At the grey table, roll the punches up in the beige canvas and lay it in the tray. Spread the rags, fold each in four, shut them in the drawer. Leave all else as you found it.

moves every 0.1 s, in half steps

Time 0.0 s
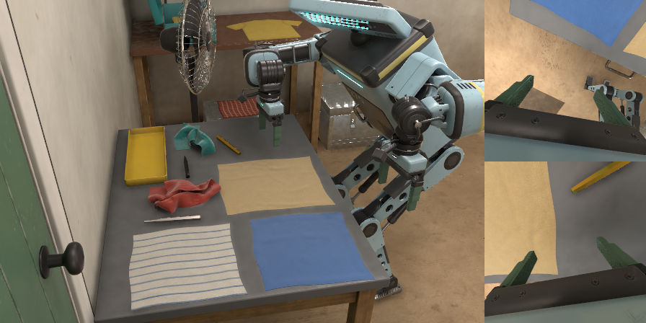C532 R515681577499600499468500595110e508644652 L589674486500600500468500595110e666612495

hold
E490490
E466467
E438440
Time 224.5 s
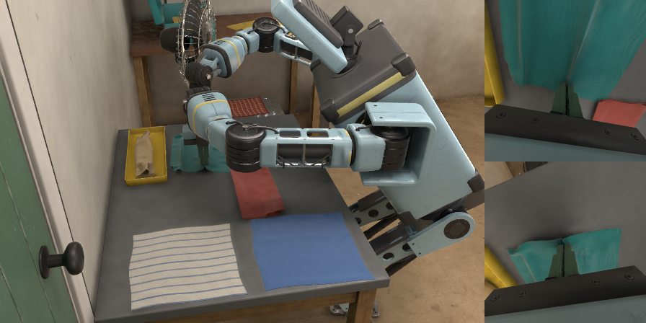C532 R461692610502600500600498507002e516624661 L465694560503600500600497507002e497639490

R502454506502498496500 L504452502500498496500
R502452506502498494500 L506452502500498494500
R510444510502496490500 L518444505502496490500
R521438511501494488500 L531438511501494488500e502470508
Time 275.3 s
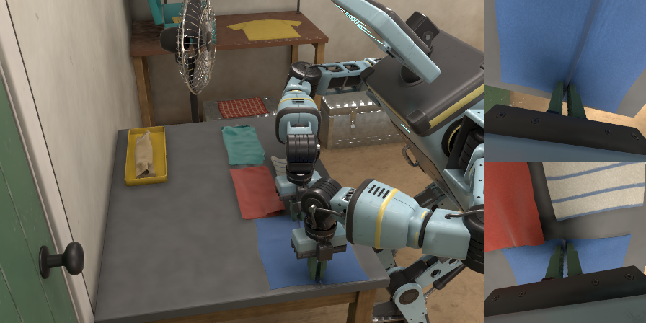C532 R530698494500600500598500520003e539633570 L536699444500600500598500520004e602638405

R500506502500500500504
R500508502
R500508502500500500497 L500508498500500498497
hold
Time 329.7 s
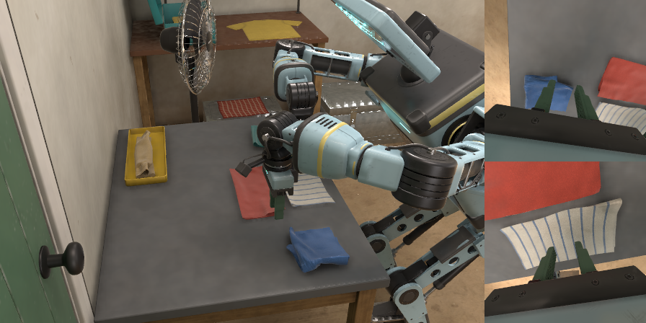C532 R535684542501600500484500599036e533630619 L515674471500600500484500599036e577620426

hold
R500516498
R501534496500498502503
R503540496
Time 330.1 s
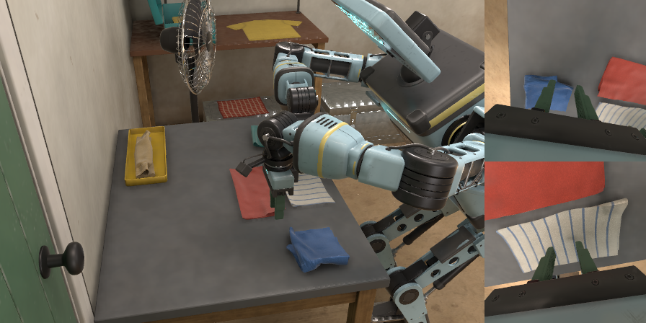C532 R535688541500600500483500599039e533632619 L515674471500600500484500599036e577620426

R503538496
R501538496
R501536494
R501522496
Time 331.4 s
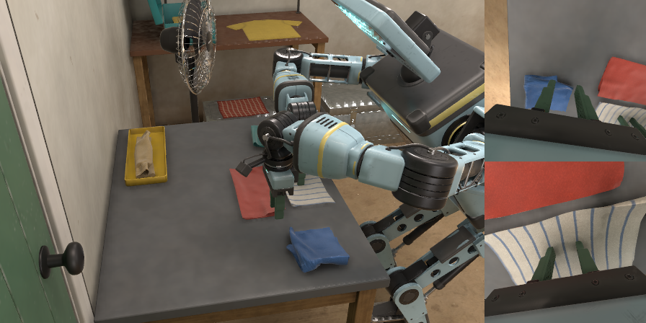C532 R535698540500600500483500599039e532637617 L515674471500600500484500599036e577620426

R500510500500500500496
hold
R500510502500500500497
hold
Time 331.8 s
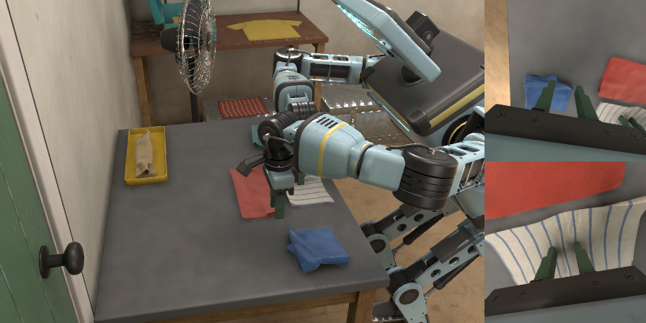C532 R535698540499600499483501598032e532637618 L515674471500600500484500599036e577620426

R500510502500500500496
R500508502
R502508500500500498497
hold
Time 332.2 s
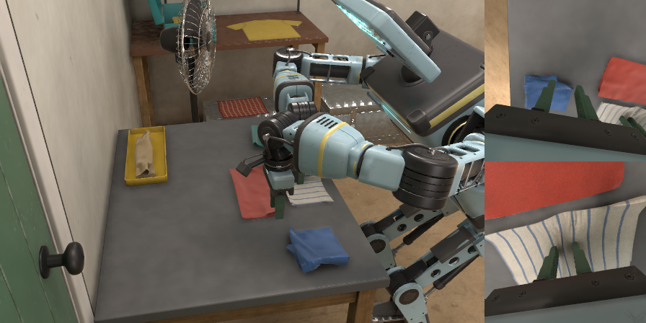C532 R535698540499600499483501599026e532637618 L515674471500600500484500599036e577620426

R500508500500500500496
hold
R502510502500500498496
hold
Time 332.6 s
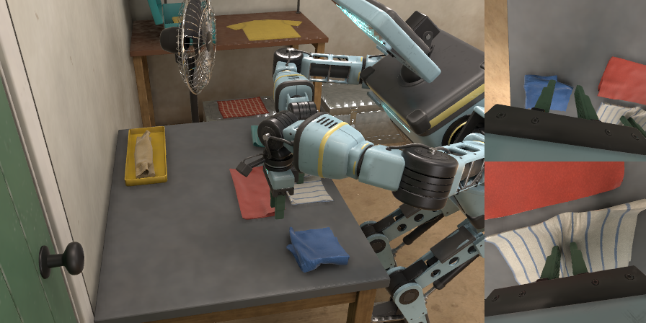C532 R535698540499600499483501598019e532637618 L515674471500600500484500599036e577620426

R500508500502500500496
hold
R500510500500500500497
hold
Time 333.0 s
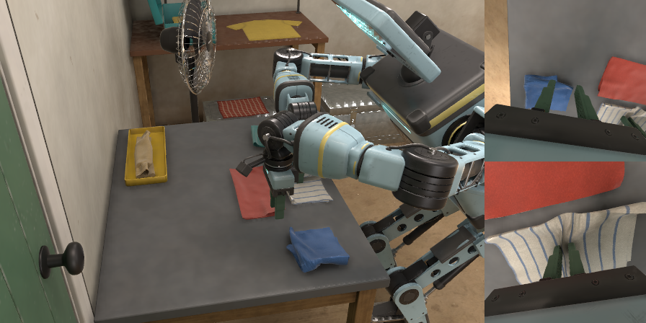C532 R535698540499600499483500598013e532637617 L515674471500600500484500599036e577620426

R502508502500500498496
hold
R500510502500500498497
hold
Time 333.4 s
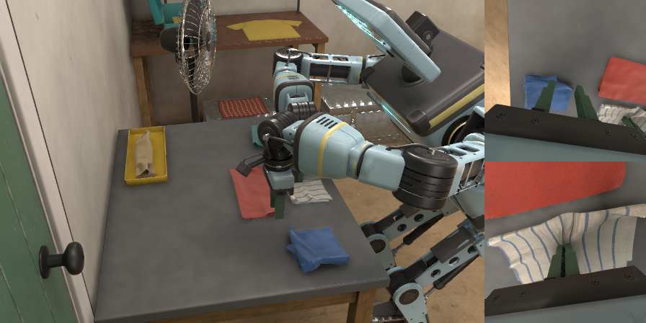C532 R535698540499600499483501598003e532637618 L515674471500600500484500599036e577620426

R500508502502500500497
hold
R501510504
hold
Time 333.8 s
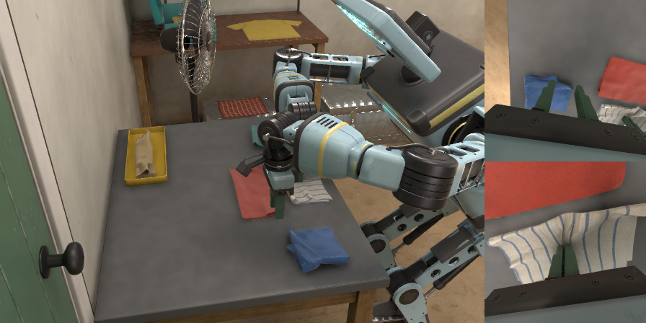C532 R535698540499600499482500598002e532637617 L515674471500600500484500599036e577620426

hold
R500510502500502498505
hold
hold
hold
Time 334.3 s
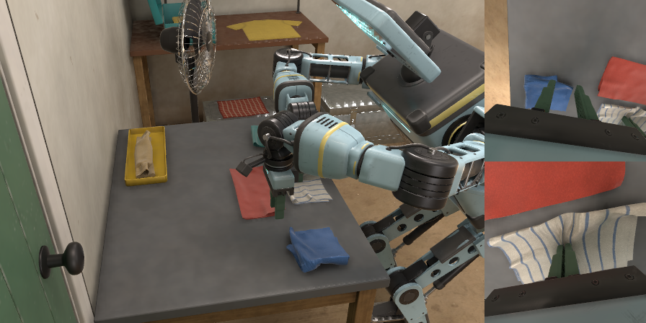C532 R535698540499600499483501599002e532637618 L515674471500600500484500599036e577620426

hold
R499508504502500500514
hold
hold
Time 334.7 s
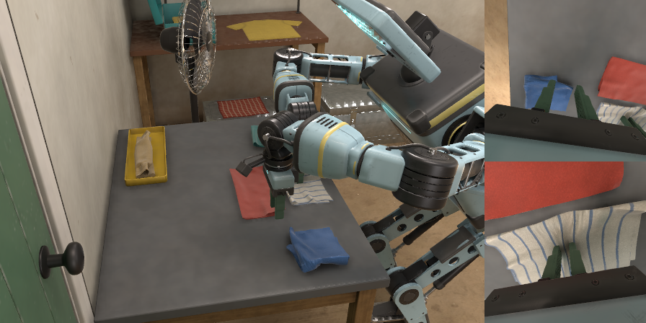C532 R535698540499600500483500599016e532637618 L515674471500600500484500599036e577620426

hold
R502508500500500498517
hold
hold
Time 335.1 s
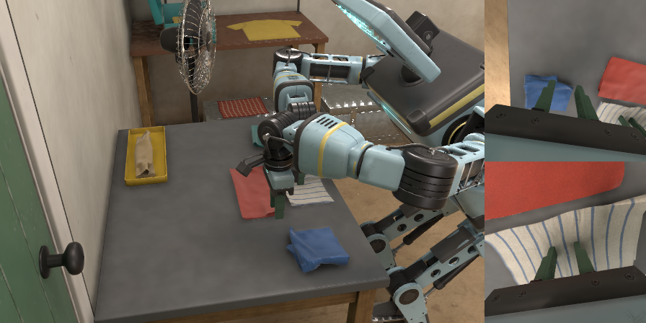C532 R535698540500600500483500599032e532637618 L515674471500600500484500599036e577620426

R500506502
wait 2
R500498502500500500503
R500496502502500500515
hold
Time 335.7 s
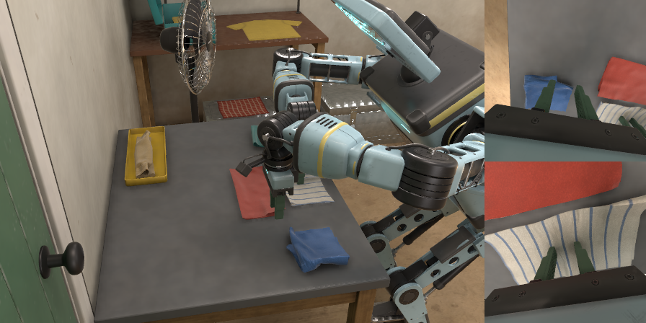C532 R535697541499600500483500599033e532637618 L515674471500600500484500599036e577620426

hold
hold
hold
hold
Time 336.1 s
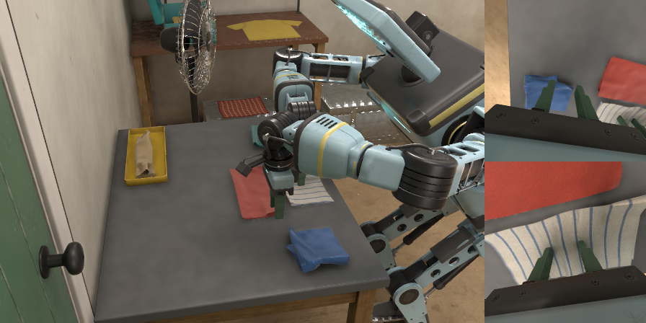C532 R535697541499600500483500599047e532637617 L515674471500600500484500599036e577620426

R500500500500500500512
R498500500
hold
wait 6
R500502500
